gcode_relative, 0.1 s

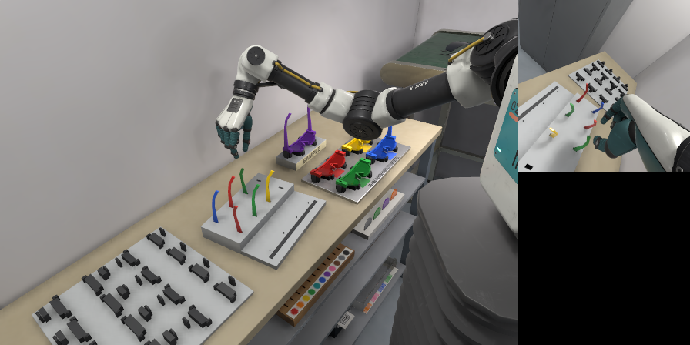R 523 -370 200, 2 3 -100, 46 89 4, 14, tips 15 27 124, 15 67 126, 6 44 74, -10 40 66, -21 39 59. Base. Camera 357 453 697, 12 -82 -56, -99 -9 -9

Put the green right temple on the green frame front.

G91 G1 X0.9 Y1.2 Z0.0 A0.0 B0.0 C0.0 S13.0
